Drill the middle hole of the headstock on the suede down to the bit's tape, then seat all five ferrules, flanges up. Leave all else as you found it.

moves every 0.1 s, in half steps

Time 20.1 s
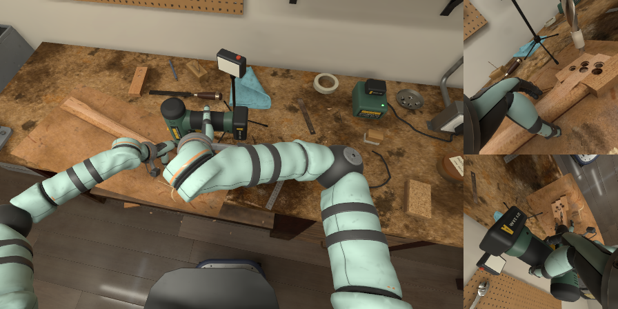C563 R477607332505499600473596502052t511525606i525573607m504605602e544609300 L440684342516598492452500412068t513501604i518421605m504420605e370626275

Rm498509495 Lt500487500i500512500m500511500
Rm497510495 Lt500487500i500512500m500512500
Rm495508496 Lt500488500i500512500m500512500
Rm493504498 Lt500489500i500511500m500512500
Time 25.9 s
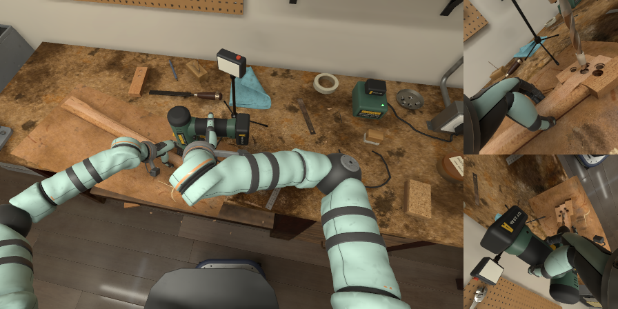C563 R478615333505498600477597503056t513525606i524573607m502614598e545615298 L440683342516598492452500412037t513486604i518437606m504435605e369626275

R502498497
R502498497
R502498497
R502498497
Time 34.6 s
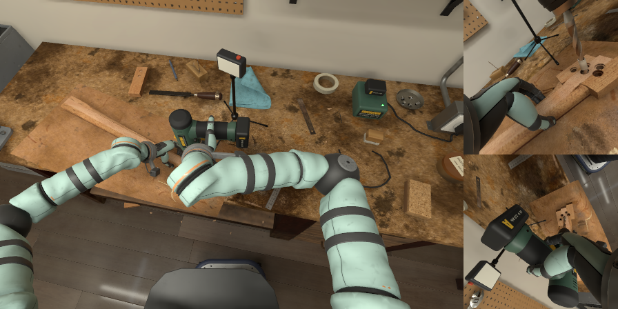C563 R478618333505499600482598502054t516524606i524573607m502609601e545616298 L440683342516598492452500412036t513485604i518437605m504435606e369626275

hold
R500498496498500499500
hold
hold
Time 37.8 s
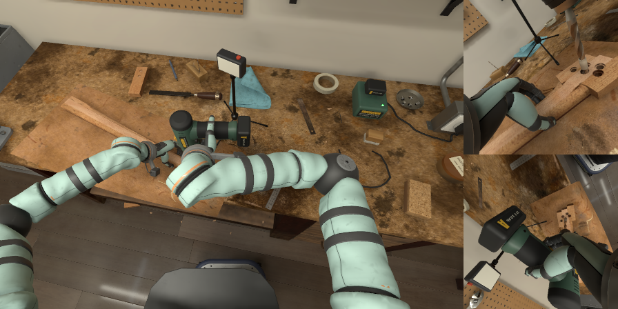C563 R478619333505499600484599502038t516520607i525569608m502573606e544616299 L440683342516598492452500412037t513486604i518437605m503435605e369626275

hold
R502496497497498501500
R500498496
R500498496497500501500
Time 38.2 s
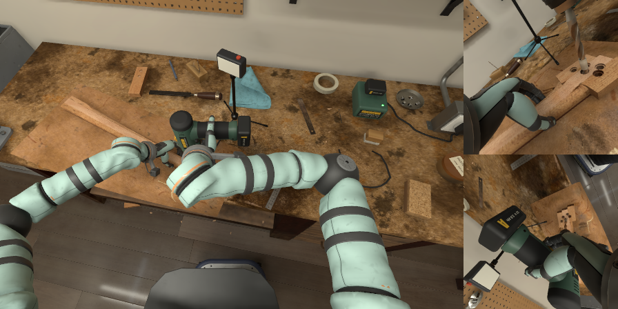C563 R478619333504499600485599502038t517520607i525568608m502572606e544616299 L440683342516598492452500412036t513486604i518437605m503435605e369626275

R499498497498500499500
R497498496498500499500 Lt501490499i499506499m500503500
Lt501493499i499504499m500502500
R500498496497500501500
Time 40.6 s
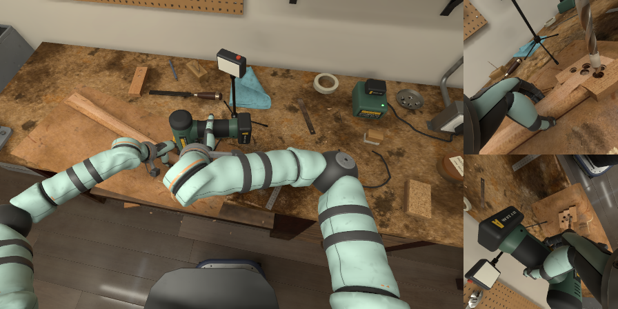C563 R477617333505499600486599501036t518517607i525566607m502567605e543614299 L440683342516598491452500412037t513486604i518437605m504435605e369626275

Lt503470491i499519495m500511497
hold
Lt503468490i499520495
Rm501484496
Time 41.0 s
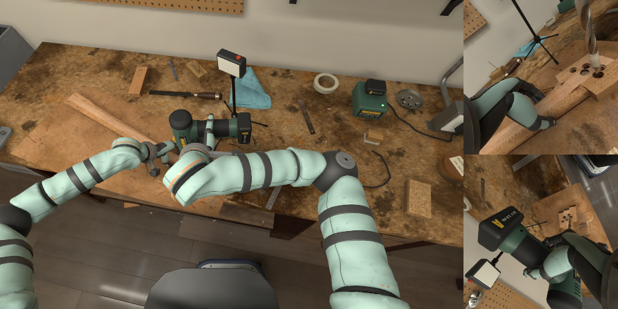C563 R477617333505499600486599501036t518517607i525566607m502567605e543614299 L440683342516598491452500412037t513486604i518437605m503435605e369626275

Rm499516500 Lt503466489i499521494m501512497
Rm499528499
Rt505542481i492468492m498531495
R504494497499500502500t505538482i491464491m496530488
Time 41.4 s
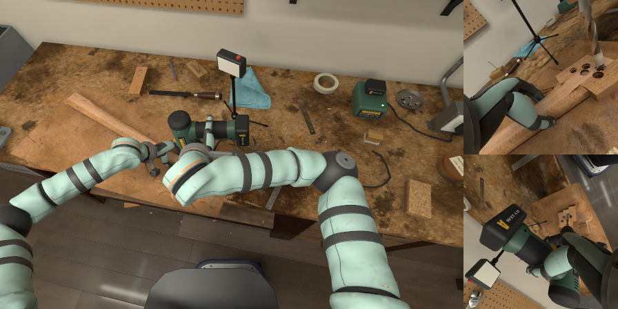C563 R477617333505500600486599501049t515523606i525571607m501598603e543614299 L440683342516598491452500412037t513485605i517437605m504435606e369626275

Rt506536483m495529484
R502496497m494526481
Rm493516487
Rm495502500
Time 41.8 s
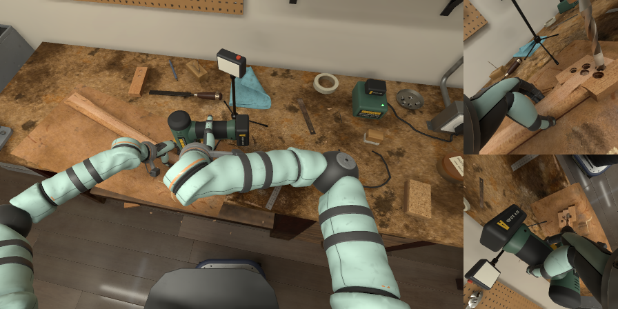C563 R477617333505500600485599501063t516523606i525571607m496627584e544614299 L440683342516598491452500412037t513485605i517437605m504435606e369626275

hold
hold
hold
hold
R504486497
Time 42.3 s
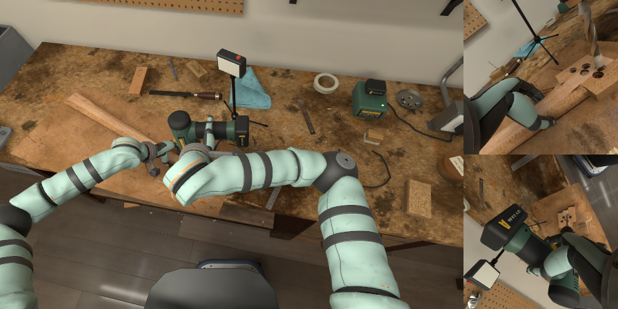C563 R477618333505500600486599501063t516524606i525572607m495627586e544614299 L440683342516598491452500412037t513485605i517437605m504435606e369626275

R504480497e497498501
R502476497
R501478498
R501484498502502501500
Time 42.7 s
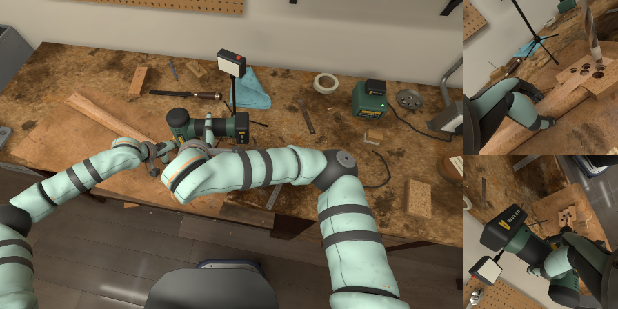C563 R477614333505500600486599501063t515524606i525572607m496627586e543612299 L440683342516598491452500412037t513485605i517437605m504435606e369626275

R500492496503502502500
R499496493505502503500
R499496493504504505500
R498494495504504505500
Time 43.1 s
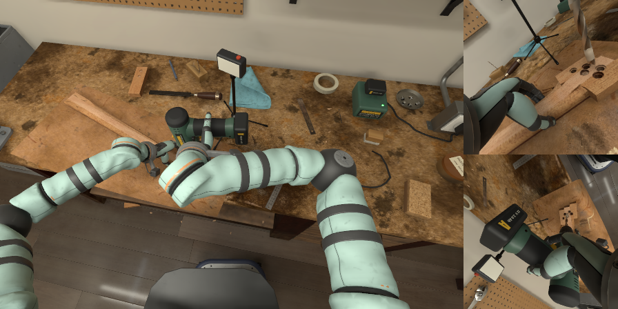C563 R477614333507496600485599505063t515524606i525572607m496627586e542613299 L440683342516598491452500412037t513485605i517437605m504435606e369626275

R498494495505504503500
R498494495505504503500
R499496493
R501494494501500503500
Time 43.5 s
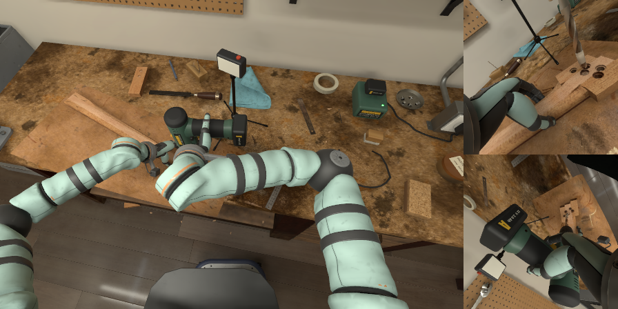C563 R476614332509493599484598509063t515524606i525572607m496627586e541613300 L440683342516598491452500412037t513485605i517437605m504435606e369626275

hold
hold
hold
R502496497
R502498497500502504500
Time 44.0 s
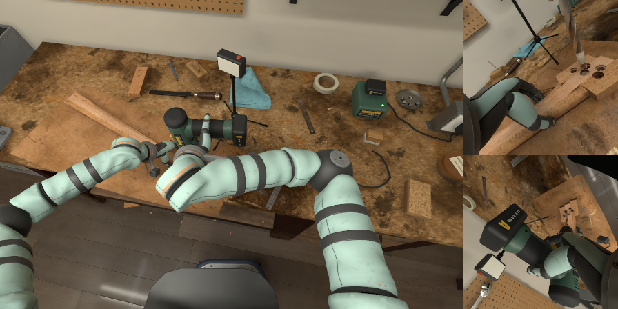C563 R476614332509492599484598509063t515524606i525572607m496627586e541613299 L440683342516598491452500412037t513485605i517437605m504435606e369626275

R502498497
R502498497498500503500
R502498497
R503498495500500504500
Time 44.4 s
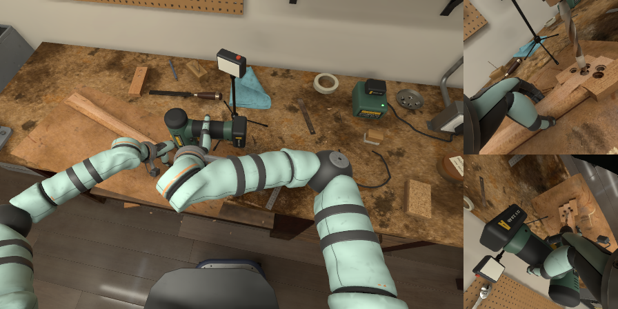C563 R476615332510493599482598509063t515524606i525572607m496627586e541614299 L440683342516598491452500412037t513485605i517437605m504435606e369626275

hold
R502494497499500502500
hold
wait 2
R503494495
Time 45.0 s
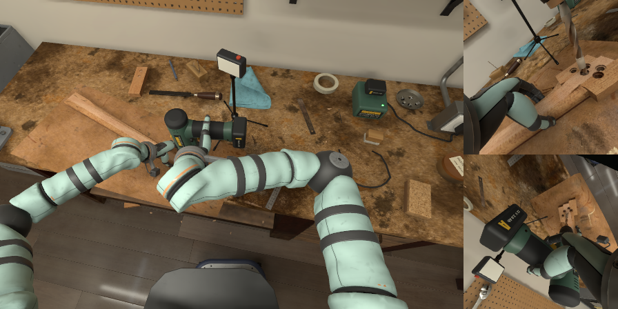C563 R476616332510493599482598509063t515524606i525572607m496627586e541614299 L440683342516598491452500412037t513485605i517437605m504435606e369626275

R504494493
R503496495
R502498497
hold
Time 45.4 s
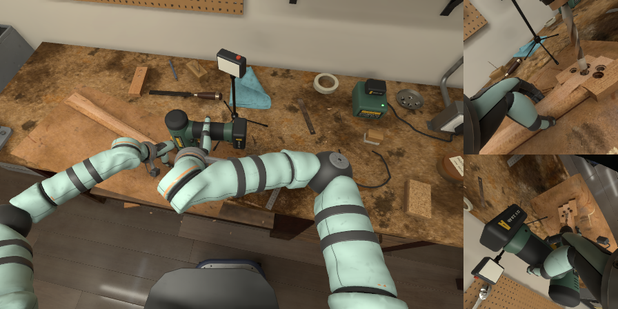C563 R476616332510493599482598508063t515524606i525572607m496627586e541614299 L440683342516598491452500412037t513485605i517437605m504435606e369626275

R503496495
R503496495
R502496497 Lt504466488m500513496
hold
hold
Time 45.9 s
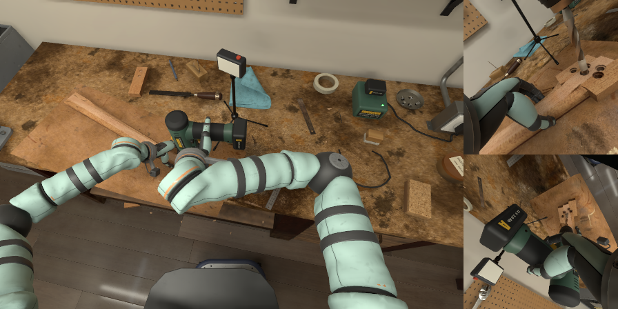C563 R476617332510493599482598509063t515524606i525572607m496627586e541615299 L440683342516598491452500412037t513485605i517437605m503435606e369626275

hold
R502494497
hold
R501496498
hold
R502496497
R503498495
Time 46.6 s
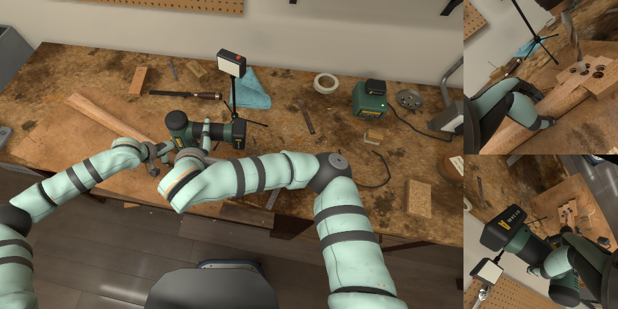C563 R476617332510493599482598509063t515524606i525572607m496627586e541615299 L440683342516598491452500412037t513485605i517437605m503435606e369626275

hold
hold
R501496498
hold
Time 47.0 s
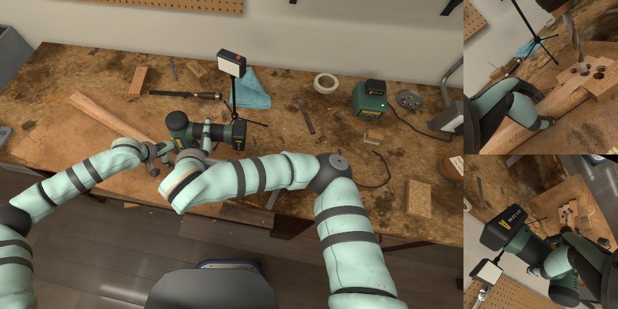C563 R476618332510493599482598508063t515523606i525571607m496627587e541615299 L440683342516598492452500413036t512485604i517438605m503435605e369626275

hold
R502498497
R502500497
R501502498500500500500
R501502498498500499500
R499504497499500497500
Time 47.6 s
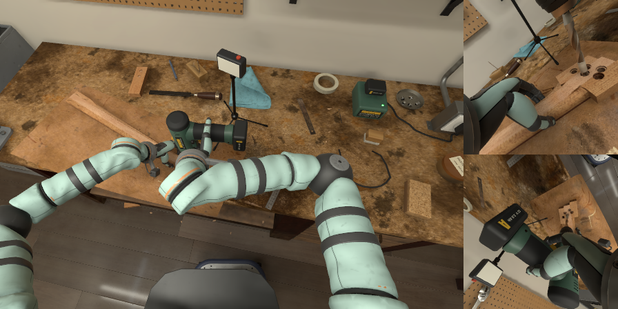C563 R476618332510494599483598508063t516522606i525570607m495626588e541615299 L440683342516598492452500412036t512485604i517438605m503435605e370626275

R499506497499500497500
R499506497499500497500
R499506497499500497500i492465491m500499501
R499506497
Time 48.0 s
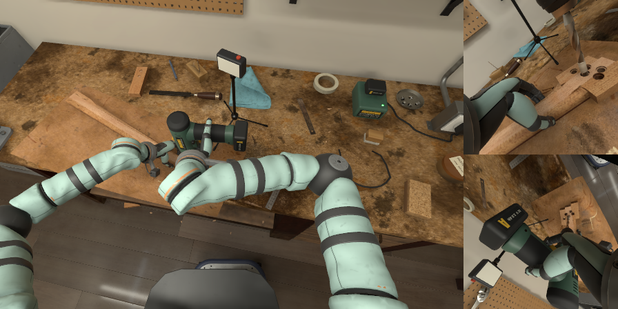C563 R476619332509493599485599508063t517521606i524569607m494625589e541615299 L440683342516598492452500412036t512485604i517438605m503435605e370626275

Ri493467492m502497503
Rt505540482i494468492m501493506
hold
Rm508494505
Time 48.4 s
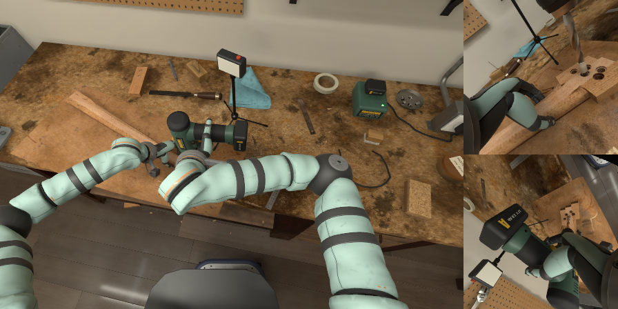C563 R476619332509493599486599508061t517520606i524568607m496620593e541615299 L440683342516598492452500412036t512485604i517438605m503435605e370626275

Ri494469492m507481510
Rm505475512
Rm502468511
Ri494470493m500468505
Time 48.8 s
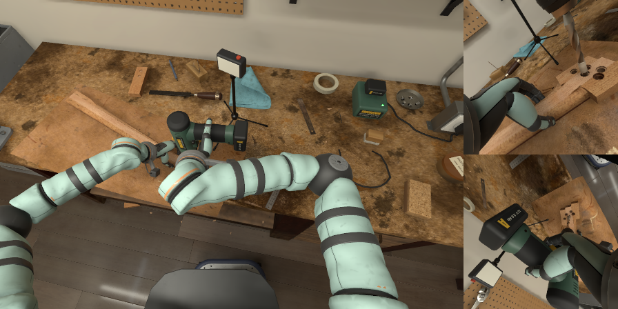C563 R476619332509493599485599508048t517520606i524568607m503594606e541615299 L440683342516598492452500412036t512485604i517438605m503435605e370626275

Rm500469501 Lt506467488
Rm500468496
Rm500470493
Rt505543481m500471490
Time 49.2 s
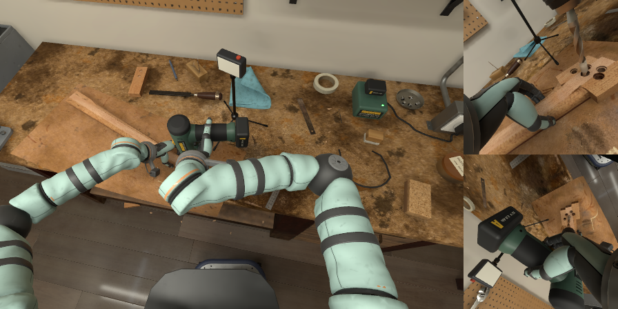C563 R476619332509492599486599509036t517518606i525566607m503567606e541616299 L440683342516598492452500413036t513485604i517438605m504435605e369626275

Ri494473493m501472489
Ri494474493m502473488
Rt505545480m502473487
hold
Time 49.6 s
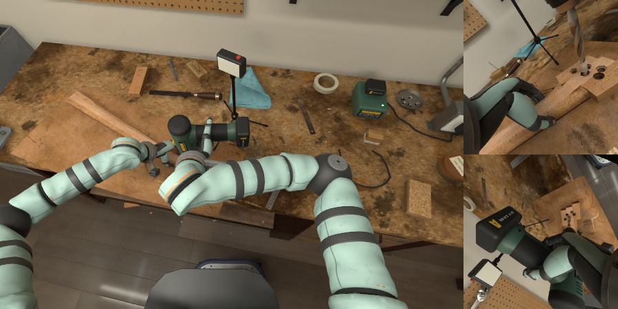C563 R476620332509492599486599509034t519516606i526564607m505563605e541616299 L440683342516598492451501413036t513485604i517438605m504436605e369626275

hold
hold
R500500496496500500500
R500502496
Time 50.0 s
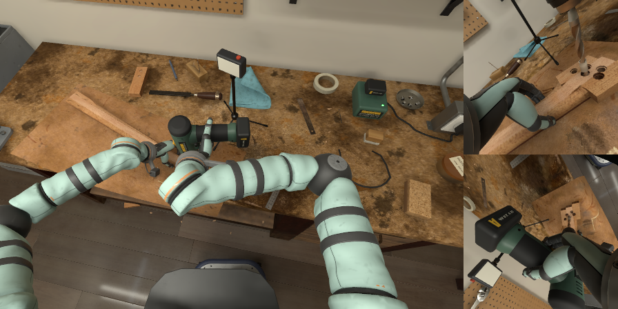C563 R476620332509492599487599509034t519516606i526563607m507562604e541616299 L440683342516598492451501413036t513485604i517438605m504436605e369626275

R499502497497500498500
R499504497
R500504496496500500500
Lt502467489m500512497
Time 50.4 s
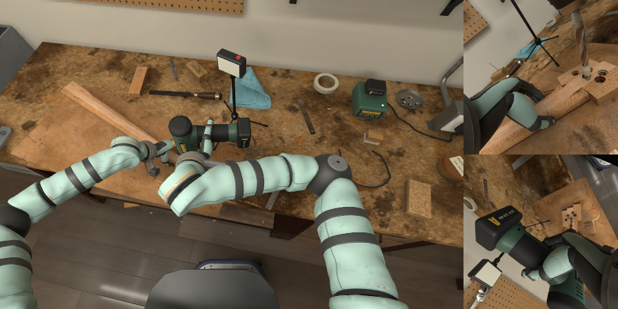C563 R476620332509492599488599509033t521513606i525561607m507558603e541616299 L440682342516598492451500413032t513482604i517439604m504436605e369626275

R497506498496500500500 Lt502472491i500517495m500510497
Lt501479494i500513497m500508498
Lt501484496i500509498m500506498
Lt500489498i500506499m500505499
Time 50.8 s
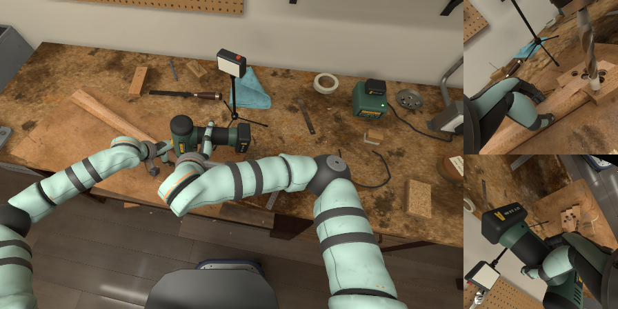C563 R476621332509493599488599508030t524517606i524562607m507557602e540616299 L440682342516598491452500412030t514481603i518440604m504436605e369625275

Lt500495500i500503500m500503500
Lt499498500i500501500m500501500
hold
hold
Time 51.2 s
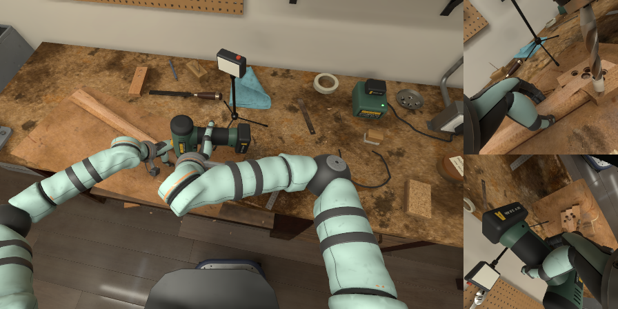C563 R476621332509493599488599508029t524518606i524562606m507556602e540616299 L440682342516598492452500412033t514483604i518439605m504435605e369626275

R501494498500500500500
hold
R501494498499500502500
hold
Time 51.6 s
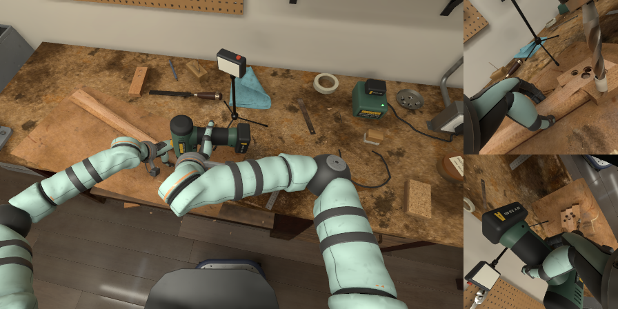C563 R476621332509493599487599508028t523518606i524562606m507556601e541616299 L440682342516598492452501412034t514484604i518438605m504435605e369626275

hold
R501494498
hold
hold
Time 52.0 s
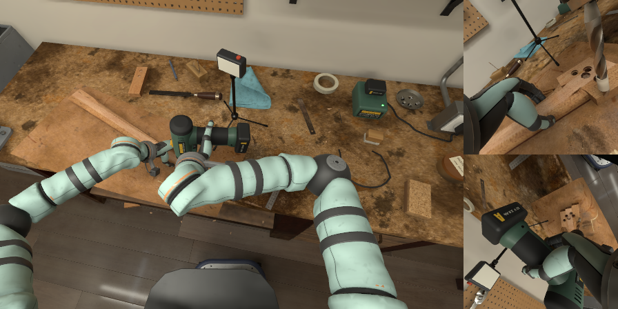C563 R476621332509493599487599508028t522518606i524562606m507556601e541616299 L440682342516598492452501412034t514484604i518438605m504435605e369626275

hold
hold
Lt500495500i499503500
R501494498498500499500
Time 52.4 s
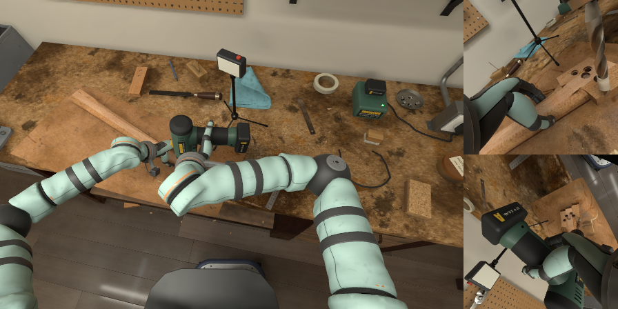C563 R476621332509493599487599508028t522518606i524562606m507556601e540616299 L440682342516598492452501412034t514484604i518438605m504435605e369626275

hold
hold
Rm499489496
Rm502515500
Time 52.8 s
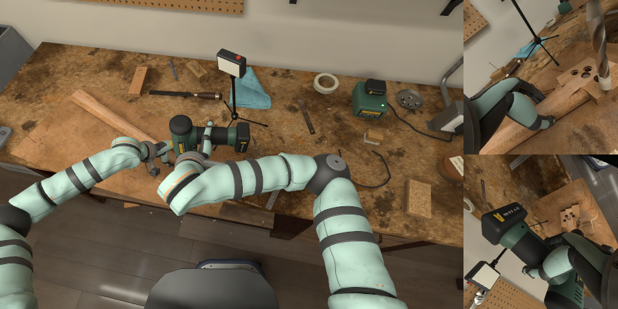C563 R476621332509493599487599508028t522519606i524562606m507556601e540616299 L440682342516598492452500412035t514484604i518437605m504435605e369626275

Rm503522501
R501496498t500540482i494474493m505530501
Ri494471493m506530496
Rt497535484i495469493m507530491 Lt500492499m500504499
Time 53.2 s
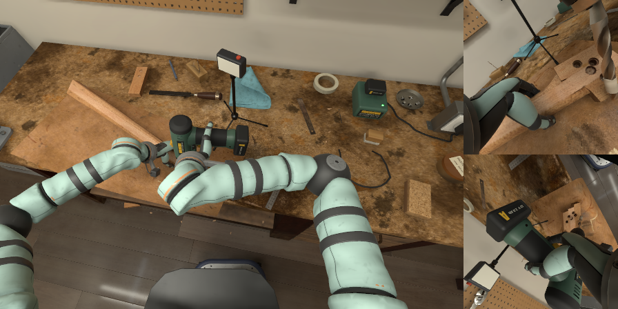C563 R476621332509494599487599507041t521526605i524569606m512590603e540616299 L440684342516598491452500412034t513484604i517437605m504436605e370626275

R504494497501500498500t501532485i494467493m505529487 Lt500492499i500507499m500503500
Rm501514494 Lt500491499m500503500
Rm499501500 Lt500490498i500508499
Rt502533485 Lt500489498i500509499m500502500
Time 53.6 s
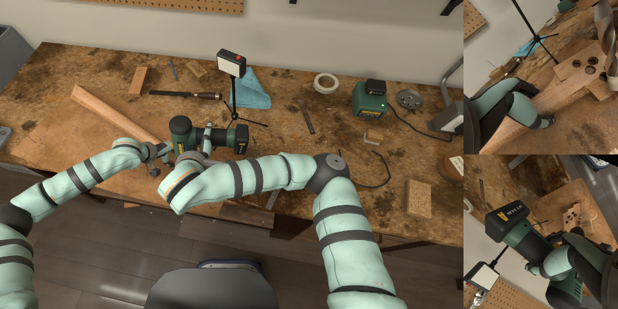C563 R476621332509494599486599507053t521525605i525569606m516614593e541616299 L440684342516598491452500412032t513483604i518437605m504440605e370626275

R502494497 Lt501488497i500510498m500502499
hold
R504492497 Lt501486497i499511498
R504486497
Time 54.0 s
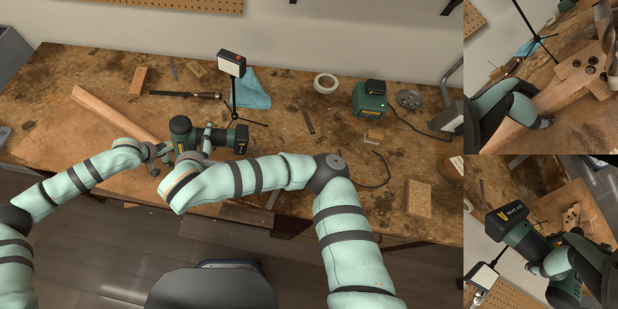C563 R475621332509494599487599507052t521525605i525569606m516611595e540616299 L440684342516598491452500412030t513483604i518439605m504442604e370626275

R502480497 Lt501484496i500511498m500501500
R502478497 Lt502481496i500513498m500503500
R502474497e500478504
R505470496e501464507 Lt502479494i499514497m500503499
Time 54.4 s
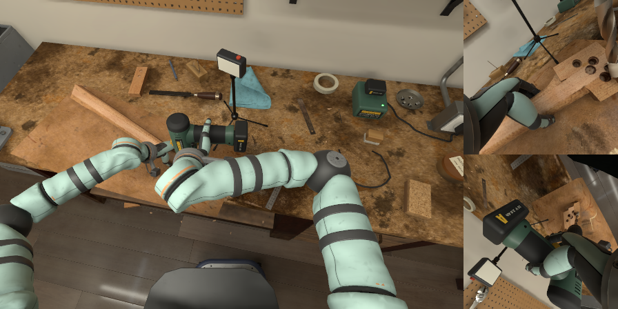C563 R475617332509494599487599507051t519526605i527569606m516611595e540613299 L440684342516598491452500412029t513482605i518439605m504443604e370626275

R505468496e502462508 Lt502478494i499515497
R503468495e499464506
R502468497e502464505 Lt502476493i500516497
R502478497e501476503 Lt503475492i500516496m500502500
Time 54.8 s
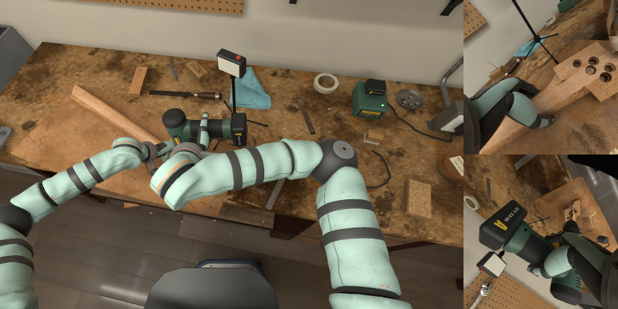C563 R476612332509493599487599508050t515527605i528568606m516611595e540604301 L440684342516598491452500412028t513482605i518440605m504444603e370626275

Lt503474492i499517496
R503492495 Lt503473491
Lt503472490i499518495m500502499
Lt503473491i500517496
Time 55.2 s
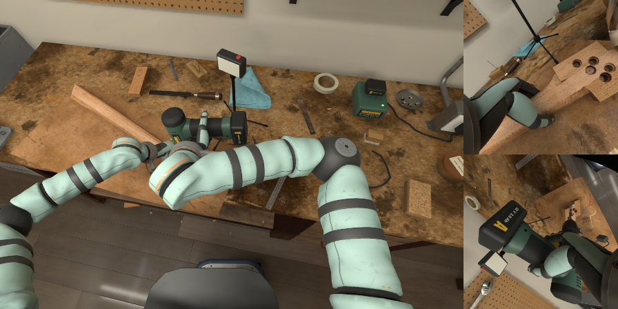C563 R476611332509493599488599508050t515527605i528568606m516611595e540603301 L440684342516598491452500412026t513481604i517440604m504445603e370626275

Lt503476492i500515496
Lt503480494i499512498
Lt502489497i499505500m500501501
Lt501496499
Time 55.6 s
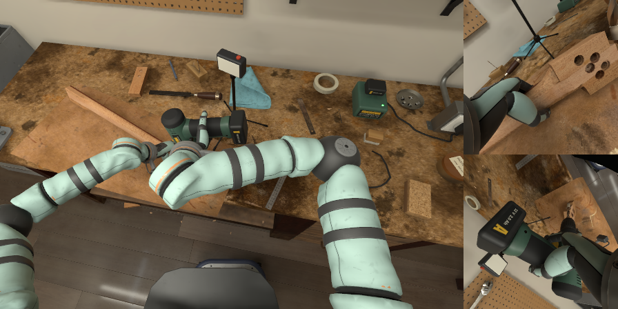C563 R475611332509493599488599508050t514527605i529568606m516611595e540603301 L440684342516598491452500412009t514469602i517448603m504446603e370626275

Lt501498500i500503500
Lt501500501i500501500m500500501
Lt501501501i501500500m500499501
Lt500499500i500501500m500500501
